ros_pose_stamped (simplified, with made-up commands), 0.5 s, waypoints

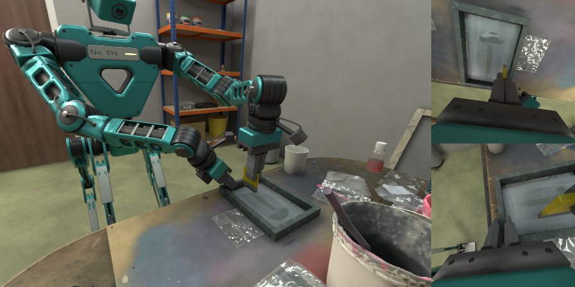R 485 217 28, 0 67 -74, 100 0 0, 13. L 578 218 102, -9 0 -100, 0 -100 0, 6. Camera 905 -112 344, -79 51 -34, 54 84 2
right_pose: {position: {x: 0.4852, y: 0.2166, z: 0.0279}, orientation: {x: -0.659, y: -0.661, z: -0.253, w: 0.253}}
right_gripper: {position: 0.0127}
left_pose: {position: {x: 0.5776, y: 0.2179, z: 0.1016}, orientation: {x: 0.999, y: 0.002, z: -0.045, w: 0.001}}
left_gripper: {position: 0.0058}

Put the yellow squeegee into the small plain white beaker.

right_pose: {position: {x: 0.4851, y: 0.2166, z: 0.0278}, orientation: {x: -0.660, y: -0.661, z: -0.253, w: 0.252}}
right_gripper: {position: 0.0003}
left_pose: {position: {x: 0.5371, y: 0.3950, z: 0.1670}, orientation: {x: 0.991, y: 0.087, z: 0.099, w: -0.025}}
left_gripper: {position: 0.0003}
